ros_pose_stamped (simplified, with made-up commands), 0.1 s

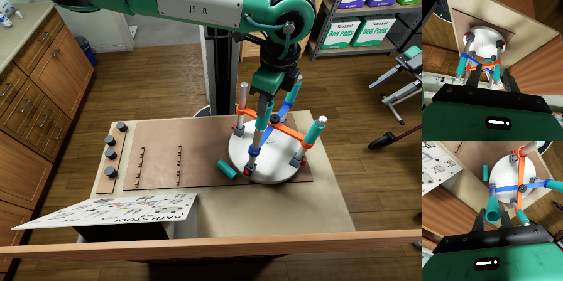R 594 29 396, 1 -1 -100, -78 62 -1, 31. L 517 399 315, 8 -64 -76, 99 13 0, 50. Base. Camera 916 -107 766, -54 0 -84, 8 100 -5
right_pose: {position: {x: 0.5943, y: 0.0291, z: 0.3960}, orientation: {x: -0.436, y: 0.900, z: -0.007, w: 0.001}}
right_gripper: {position: 0.0308}
left_pose: {position: {x: 0.5169, y: 0.3986, z: 0.3151}, orientation: {x: 0.619, y: 0.706, z: -0.227, w: 0.258}}
left_gripper: {position: 0.0498}
base: {forward: 0.0000, left: 0.0000, turn_left: 0.000}

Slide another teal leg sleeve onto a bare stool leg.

right_pose: {position: {x: 0.5946, y: 0.0291, z: 0.3826}, orientation: {x: -0.436, y: 0.900, z: -0.007, w: 0.002}}
right_gripper: {position: 0.0265}
left_pose: {position: {x: 0.5167, y: 0.3983, z: 0.3153}, orientation: {x: 0.619, y: 0.706, z: -0.227, w: 0.258}}
base: {forward: 0.0001, left: 0.0001, turn_left: 0.000}
